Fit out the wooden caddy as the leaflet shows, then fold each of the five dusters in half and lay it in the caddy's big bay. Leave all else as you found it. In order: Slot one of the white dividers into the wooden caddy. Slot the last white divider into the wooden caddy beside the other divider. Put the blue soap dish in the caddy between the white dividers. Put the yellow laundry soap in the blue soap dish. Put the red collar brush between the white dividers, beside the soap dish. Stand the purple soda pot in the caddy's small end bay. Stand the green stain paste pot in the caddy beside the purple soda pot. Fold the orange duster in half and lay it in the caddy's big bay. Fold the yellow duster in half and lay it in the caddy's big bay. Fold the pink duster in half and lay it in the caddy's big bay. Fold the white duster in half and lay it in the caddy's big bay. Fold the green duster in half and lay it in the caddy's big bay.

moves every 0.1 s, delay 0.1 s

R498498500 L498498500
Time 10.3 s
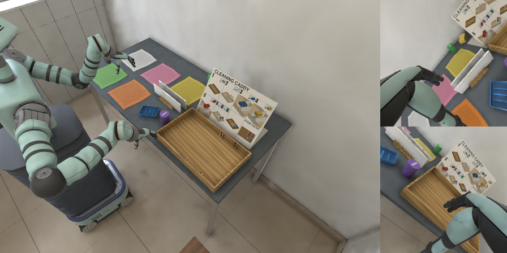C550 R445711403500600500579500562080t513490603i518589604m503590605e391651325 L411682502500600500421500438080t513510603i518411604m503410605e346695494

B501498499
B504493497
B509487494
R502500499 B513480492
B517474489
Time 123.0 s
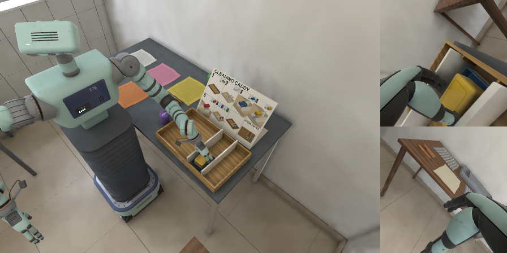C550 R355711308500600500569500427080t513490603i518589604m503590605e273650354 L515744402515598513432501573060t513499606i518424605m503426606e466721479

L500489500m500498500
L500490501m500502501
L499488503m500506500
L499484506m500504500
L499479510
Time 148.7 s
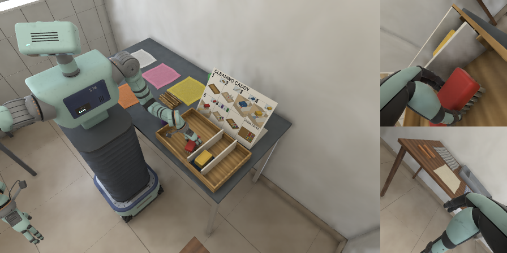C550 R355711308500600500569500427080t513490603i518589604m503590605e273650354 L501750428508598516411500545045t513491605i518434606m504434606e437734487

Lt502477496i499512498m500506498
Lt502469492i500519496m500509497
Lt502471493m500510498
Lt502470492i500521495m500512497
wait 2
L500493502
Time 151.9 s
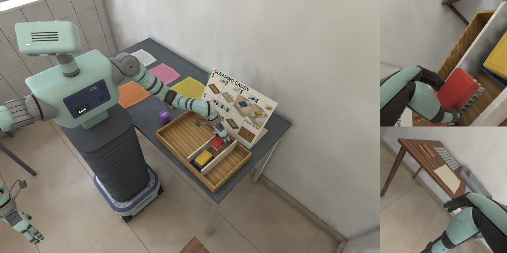C550 R355711308500600500569500427080t513490603i518589604m503590605e273650354 L538736423513598512432500574042t513488605i518434605m503434605e469718484

hold
hold
L500503501
L500507501
L500510501
L500511502
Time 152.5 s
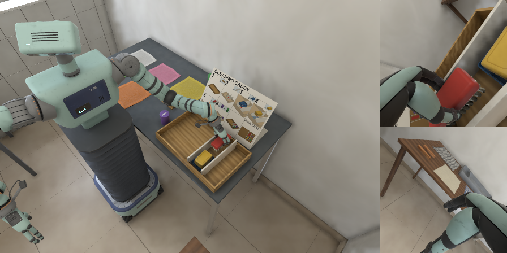C550 R355711308500600500569500427080t513490603i518589604m503590605e273650354 L538739423513598512432500573042t513488605i518434605m503434605e468719484

L500511502
L499511501
L499509501
L500507501
L500506501
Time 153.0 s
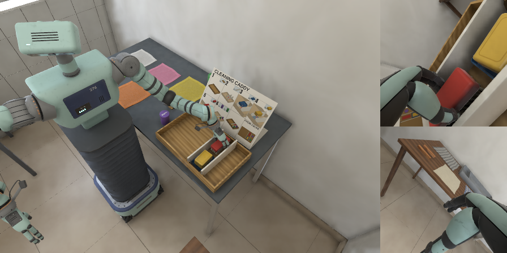C550 R355711308500600500569500427080t513490603i518589604m503590605e273650354 L538745423513598512432500574042t513488605i518434605m503434605e467720485

L499504501
L499504501
L500504500
L501505500
L501504500
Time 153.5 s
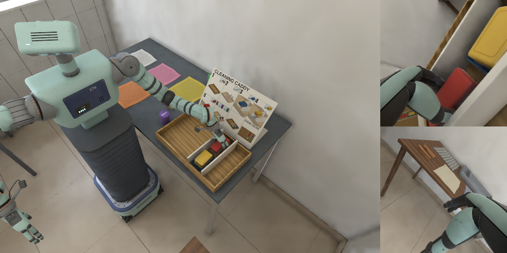C550 R355711309500600500569500427080t513490603i518589604m503590605e273650354 L538748424514598512432501573042t513489605i518434605m503434605e466721485

L501502500
hold
hold
L500499500t501477495i499515497m501508498
L500499501t500492499i500505499m500503499
Lt500501500i500499500m500499500
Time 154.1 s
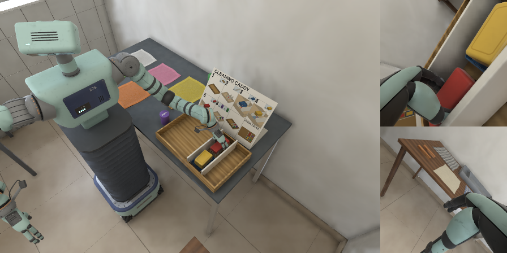C550 R355711308500600500569500427080t513490603i518589604m503590605e273650354 L538750424514598512432501573043t512490605i518435605m504434605e466721486

L500498501t500501500i500498500
L500497500t500501500i500498500m500497500
Lt500502500i500498500m500497500
Lt500504500i500496500m500494500
Li500497500
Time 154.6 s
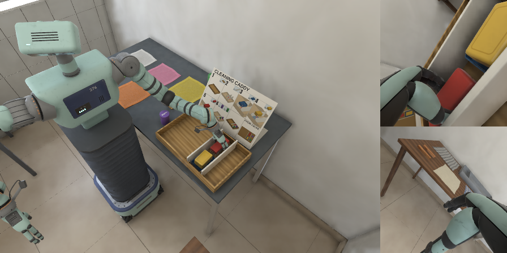C550 R356711308500600500569500427080t513490603i518589604m503590605e273650354 L538750424513598512432500573047t513492605i518431605m504433606e466721486

Lt500505499i500499500m500493499
Lm499493499
L500497500t500506499m499492499
L500495500t500508499m499491499
L500492500t500509499
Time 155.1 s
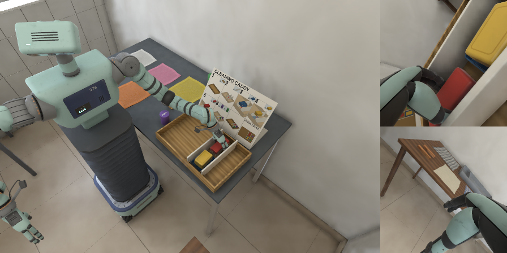C550 R356711308500600500569500427080t513490603i518589604m503590605e273650354 L538750424513598512432500573046t513490604i518430605m503432606e466721486

L500489500t500510499m499490498
L500488500t499512499
L500488500t499513499m500489498
L500489500
L499487501t499506500i500501500m501497500
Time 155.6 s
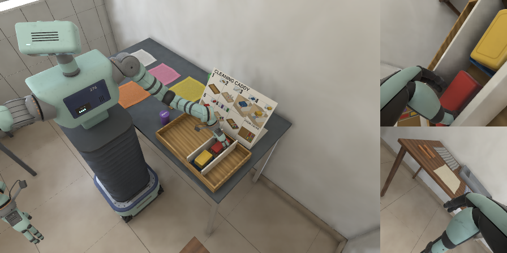C550 R355711308500600500569500427080t513490603i518589604m503590605e273650354 L538745423513598512432501573050t513492604i518430605m503429604e467720486

L499484501t500495500i500506500m501502501
L499481502t501484498i500512499m500508500
L499480503500500501500t502472495i499517497m500512499
L497479506499499501500t500503500i500495500m500500501
L495479511499498501500t499512501i500489501m500496501
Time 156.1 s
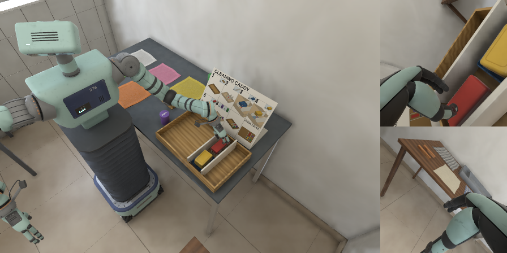C550 R355711308500600500569500427080t513490603i518589604m503590605e273650354 L537736425513599511432500573023t514475602i517443604m503436604e469718486

L493479517498497502500
L491479523497496503500
L490481524497496503500
L491484521498496503500
L494488515499497503500
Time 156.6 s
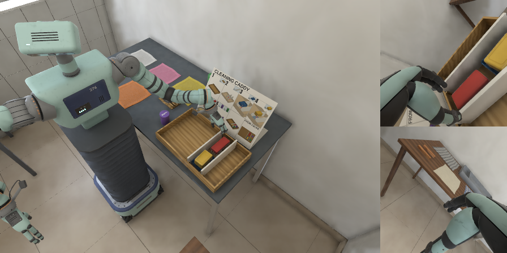C550 R355711309500600500569500427080t513490603i518589604m503590605e273650354 L532725435508599507427501568048t513491604i518430605m503430605e467719492

L496492510499498502500
L498495506
hold
hold
hold
L496499503500502500500t500505500i500495500m500495500
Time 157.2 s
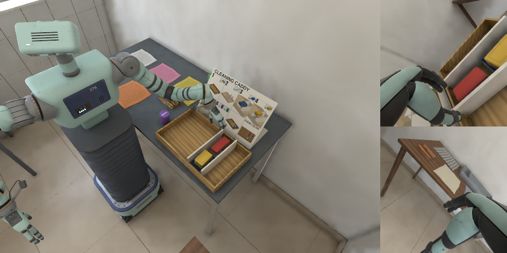C550 R356711308500600500569500427080t513490603i518589604m503590605e273650354 L531723438506600507426500567049t513491604i518430605m503430605e467718493

L492499505500504501500t500511500i500489500m500489500e495504503
L487499508499506501500t500514501i500487501m500485500
L482499511499509501500t500511500
L477499514499512501500i500495500
L473499517499513502500
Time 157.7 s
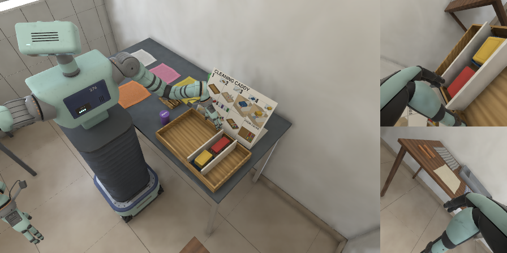C550 R356711308500600500569500427080t513490603i518589604m503590605e273650354 L523724442506600505436500577078t513506605i518416606m503415605e463720500

L471499519499515503500t500501500
L469499519499516503500e484501524
L468500519499516503500e482501523
L468500518499516503500i500499500e482499524
L468500518499516502500e482497524
